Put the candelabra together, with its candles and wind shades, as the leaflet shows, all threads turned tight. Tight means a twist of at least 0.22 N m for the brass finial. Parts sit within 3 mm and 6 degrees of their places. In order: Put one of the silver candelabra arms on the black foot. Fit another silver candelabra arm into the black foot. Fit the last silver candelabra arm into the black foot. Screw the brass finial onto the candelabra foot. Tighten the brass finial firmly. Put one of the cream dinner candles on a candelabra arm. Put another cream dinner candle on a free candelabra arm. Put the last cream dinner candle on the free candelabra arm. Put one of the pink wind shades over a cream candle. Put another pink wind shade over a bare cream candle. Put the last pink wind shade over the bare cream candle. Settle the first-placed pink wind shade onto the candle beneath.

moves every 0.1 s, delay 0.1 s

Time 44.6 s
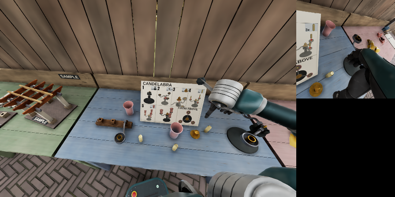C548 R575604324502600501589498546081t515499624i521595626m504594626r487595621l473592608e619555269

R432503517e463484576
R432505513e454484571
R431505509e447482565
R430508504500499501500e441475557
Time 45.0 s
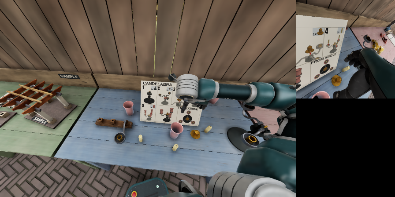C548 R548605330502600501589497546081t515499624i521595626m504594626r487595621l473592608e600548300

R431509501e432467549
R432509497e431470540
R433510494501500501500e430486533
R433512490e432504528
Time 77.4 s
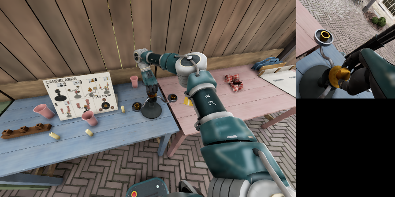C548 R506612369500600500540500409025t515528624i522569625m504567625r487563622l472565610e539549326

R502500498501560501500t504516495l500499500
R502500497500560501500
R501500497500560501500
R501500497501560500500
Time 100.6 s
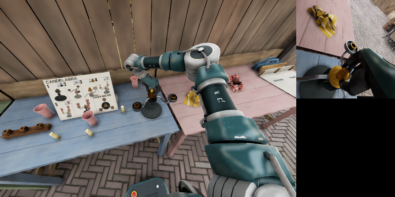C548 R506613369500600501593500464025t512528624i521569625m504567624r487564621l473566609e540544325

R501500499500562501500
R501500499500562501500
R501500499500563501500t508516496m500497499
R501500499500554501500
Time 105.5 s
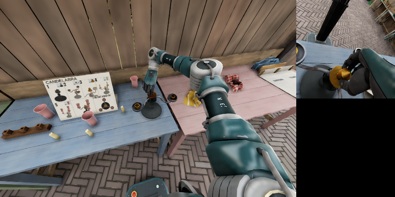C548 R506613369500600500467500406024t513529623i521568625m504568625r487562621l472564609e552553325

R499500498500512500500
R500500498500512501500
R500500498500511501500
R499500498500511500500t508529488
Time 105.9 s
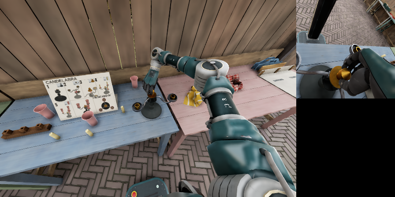C548 R506613369500600500454500411024t513529623i521568625m503568625r487562621l472564609e555553324

R499500498500511500500
R499500498500511500500
R500500498500511500500
R500500498500511500500
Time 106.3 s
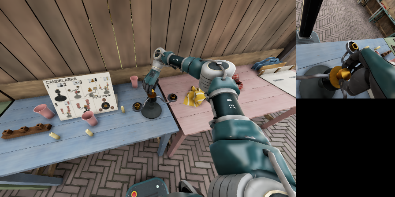C548 R506613369500600500439500421024t514529623i521568625m503568625r487562621l472564609e561553323

R500500498501511500500
R500500498501511500500
R500500498500507500500
Rt509529488
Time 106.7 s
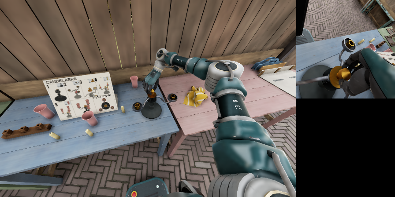C548 R506613369500600500429500430024t514529623i521568625m503568625r487562621l472564609e566553322

hold
hold
Rt504515496i500490498m500495499
R500499498500498500500t499500500i500499500m500501500
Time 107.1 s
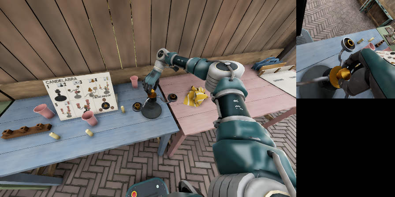C548 R506613369500600500429500430024t515529623i521568625m503568625r487562621l472564609e566553322

R499499498500496500500t499499500i500501500r500501500l500501500
R499499498500494500500t500499500i500501500m500501500r500502500l500502500
R499499499501492500500t500499500i500502500m500502500r500503500l500503500
R499498499501491500500t500498500i500502500m500503500r500504500l500504500
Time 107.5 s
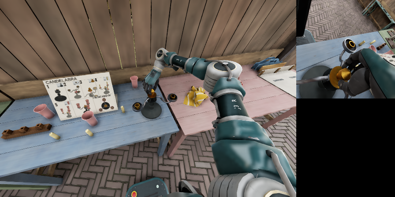C548 R506613368500600500434500425028t514527624i521570626m503570625r487563621l472565609e564553322

Rt500492500i500505500m501507500r500510500l500510500
R499499498500498500500t501493501m501505500r500509500l500510500
Ri500502500m501501500r500507500l500507500
Ri500499500
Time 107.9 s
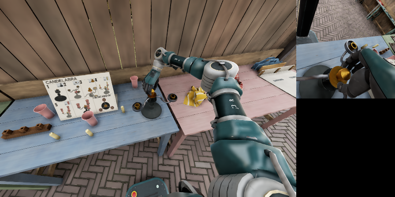C548 R506613369500600500439500421040t514520624i521575626m504576625r487573621l472576609e562553323

Rt500505500i500496500m500497500r500497500l500497500
R499499499500501499500t500511500i500491500m500493500r500491500l500491500
R500499499500502499500t500512500i500488500m500488500r500488500l500489500
R500500499500503500500t501508498i500495499m500497499r500494500l500494500
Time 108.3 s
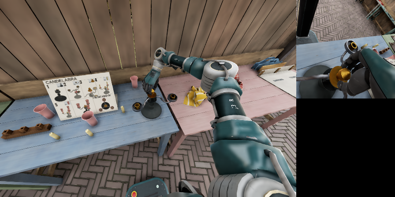C548 R506613369500600500438500421029t515526625i521570626m504570626r487568622l472571609e562553323

R500500499500504500500t502517494i499490497m500497498
R500500499500505500500t503529488i499485494m500494496
R500499499500506500500t504530488i499482494m500492497
R499499498500508500500t504529488i499480494m500489497r500499500l500499500
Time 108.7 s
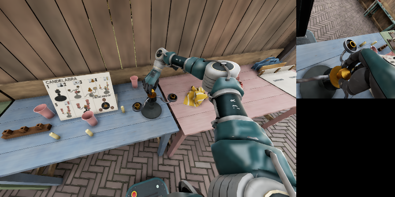C548 R506613369500600500433500426024t514530623i522569625m504570625r487564622l472567609e564553322

R499499498500510500500l500498500
R499499498501511500500
R499500498501512500500t506529488r500499500
R499500499500512500500
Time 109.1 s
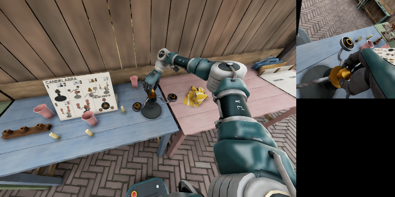C548 R506613369500600500422500437023t512530623i523568626m504570625r487563621l472565609e568553321

R499500499500511500500e507497498
R499501499500511500500
R499501499501511500500t508529488
R499500499500511500500
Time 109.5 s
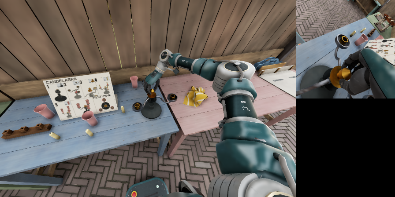C548 R506613369500600500414500450023t512530623i523568626m504569625r487563621l472565609e572552319

R499500499500511500500
R499500499500511500500
R499500499501512500500
R499500499501512500500
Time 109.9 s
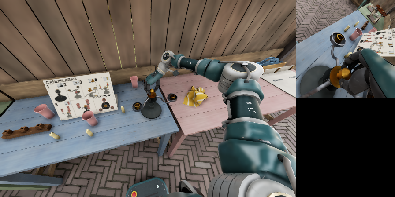C548 R506613369500600499408500462023t513530623i523568626m504569625r487563621l472565609e575551318

R499500499500511500500t508529488i497480493m501489496
R499500499500508500500
R500500499500505500500
R500500499500504499500
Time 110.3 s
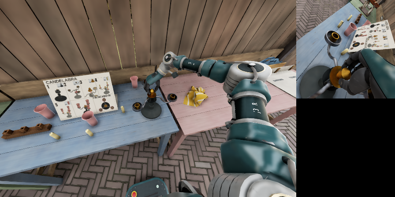C548 R506613369500600499403500474023t514530624i521568626m504569625r487563621l472565609e579550316

R500500499500504499500
R500500499501504500500
R500500499501505500500
R500500499500507500500
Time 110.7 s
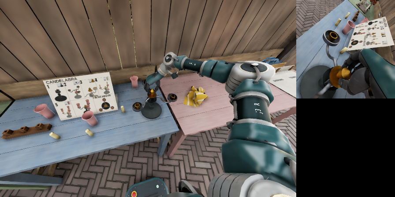C548 R506613368500600500402500481024t514530624i521569626m504569625r487563621l472565609e581550315

R500500499500509500500
R500500500500511500500
R499500500500511500500
R499500500500508500500t510529488
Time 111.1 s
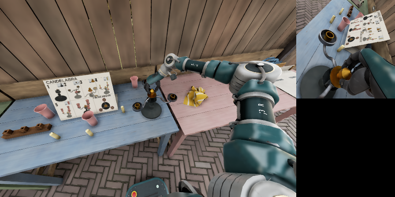C548 R506613368500600499400500493023t511530623i522568625m504570625r487563621l472565609e583549314

hold
R499500499500500500500t513529488m500488496
hold
hold
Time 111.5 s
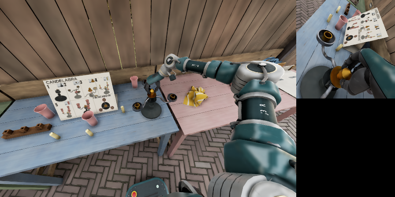C548 R506613368500600499400500495023t511530623i522568625m504570625r487563621l472565609e584549313

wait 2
R499499499t512524491i498484495m501490497
Rt505509498i499494499m500496499
R499498499t500499500i500501500m500501500
R499496499t500499500r500502500l500502500
R499489499t500499500i500502500m500502500r500503500l500503500
R499480499t500499500i500502500m500502500r500503500l500503500
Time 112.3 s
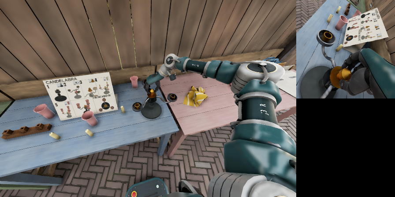C548 R506613368500600499400500495028t511528624i522570626m504571625r487564621l472566609e584548313

R499476498t500495500i500504500m500505500r500506500l500506500
R499478497t502489500i499507500m500507500r500512500l500512500
R499486498t503491501i499505500m500504500r500510500
Rm500501500
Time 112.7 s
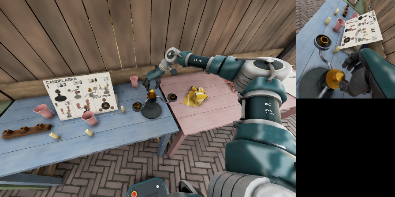C548 R506604368500600499400500495041t512521624i522576626m504577626r487573622l472576610e584545312

Rt502498501m500499500
Rt501499500m500499500
R499499498t501505500i500496500m500497500r500497500l500498500
R499494498i500495500m500495500r500495500l500496500
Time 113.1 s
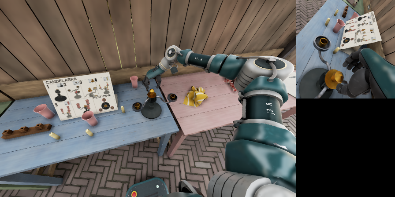C548 R506603368500600499400500495045t514517625i521577626m504577625r487577622l472579609e584545312

R496488498i500498500m500499500l500495500
R483483497500501500500t501513497i500493498m500496499
R469485496500502500500t500503499i500497499m500498499
R453500495501503500500t500498500i500499500m500498500
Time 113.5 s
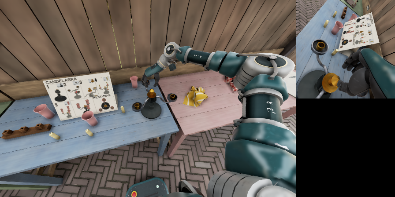C548 R502599367500600499400500496029t515527623i521570625m504573625r487572621l472574609e583543313

R444518494501504500500i500502501
R442533493500504500500
R445538494501504500500
R448542494501504500500
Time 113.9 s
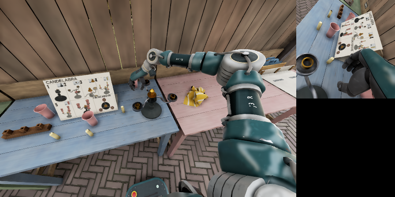C548 R480607365500600499400500502034t515523624i521571625m504572625r487572622l472574609e571543319

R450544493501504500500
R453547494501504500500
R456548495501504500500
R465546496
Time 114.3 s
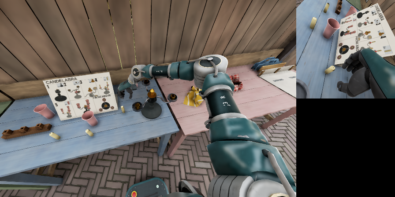C548 R458628363501600500400501508034t515523624i521571625m504572625r487572622l472574609e549552325

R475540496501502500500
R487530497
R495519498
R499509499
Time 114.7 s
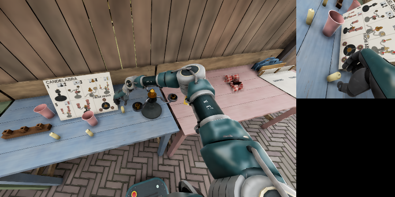C548 R451641362501600500400501510034t515523624i521571625m504572625r487572622l472574609e542559326

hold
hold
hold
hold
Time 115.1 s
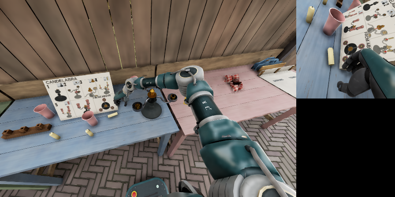C548 R451642362501600500400501510034t515523624i521571625m504572625r487572622l472574609e541560326

R499497499500496500500
R500493499500491500500
R500488499500483500500
R500483499500476500500
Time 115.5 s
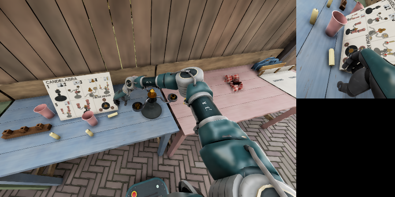C548 R451640363500600500400500497034t515523624i521571625m504572625r487572622l472574609e541563326

R499478498500467500500
R499474497500461500500
R504471493501459500500
R511469487502460500500
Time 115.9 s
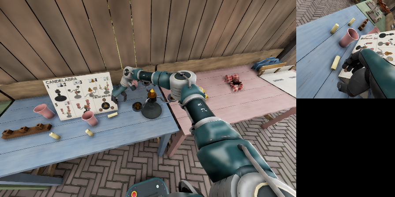C548 R451631362500600500411500454034t515523624i521571625m504572625r487572622l472574609e534565325

R522467476503463502500
R532467466503465503500
R536468464503464504500
R533471465503462504500
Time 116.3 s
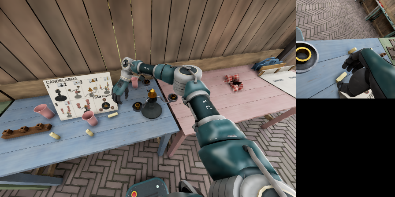C548 R461618352494600504447500415034t515523624i521571625m504572625r487572622l472574609e537559326

R526475468502460504500
R522478472501459505500e505486500
R517483476500458505500
R514486480499458504500
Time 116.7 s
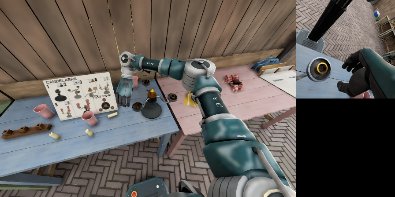C548 R473607340484599499509501400034t515523624i521571625m504572625r487572622l472574609e545552326

R508490483498457504500e484492500
R504493486498457504500e479480499
R499497489498457504500e472470497
R496498493497457503500e467468494
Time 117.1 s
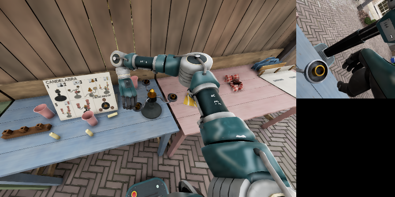C548 R475604334482597485565501424034t515523624i521571625m504572625r487572622l472574609e537545325

R492502496496457502500e463482494
R489504498496457502500e463488493
R486507500496458502500e464492492
R484508501496458501500e464495491
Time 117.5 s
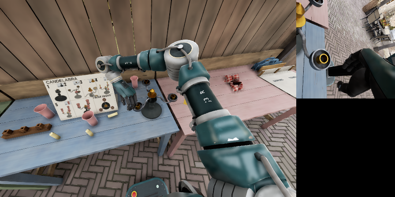C548 R472605333491596472595500468034t515523624i521571625m504572625r487572622l472574609e526539323

R481511503496457500500e464502491
R478512505496457499500e469513493
R476514506497457499500e473520495
R474517507497457499500e476524495
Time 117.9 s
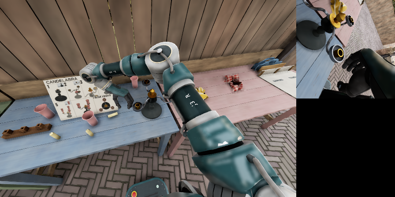C548 R464610335513593466594500535034t515523624i521571625m504572625r487572622l472574609e510541320

R472518508497457498500e479529495
R471519508497458497500e481532495
R470521510498458497500e485534496
R468523511499458497500
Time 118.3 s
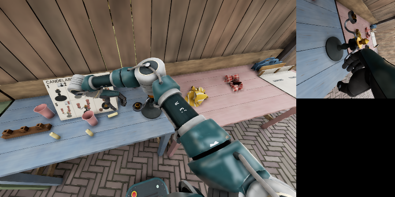C548 R455616339533591474563500578034t515523624i521571625m504572625r487572622l472574609e504550318

R467524512499458498500
R467524512500459497500
R467525513500459497500
R466527514500459497500
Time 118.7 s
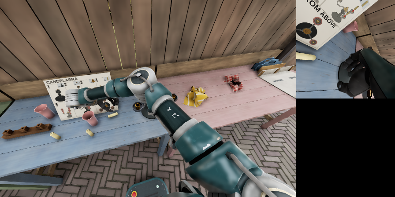C548 R440628346548588500501500600034t515523624i521571625m504572625r487572622l472574609e496557314

R467530514501461498500e512570498
R470533512501466499500e516577497
R485542512501478500500e511565492
R495544506e501538489
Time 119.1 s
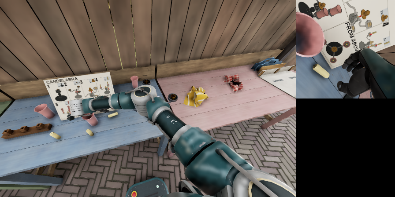C548 R428638351546586520458501591034t515523624i521571625m504572625r487572622l472574609e498573313

R500536499e498522491
R501523498e497513494
R501510499e498506497
R501504499500500500500e499504498
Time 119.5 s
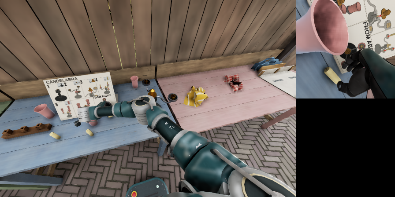C548 R428651352545587523455500589034t515523624i521571625m504572625r487572622l472574609e498584309

R501500500
hold
hold
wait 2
R502499500
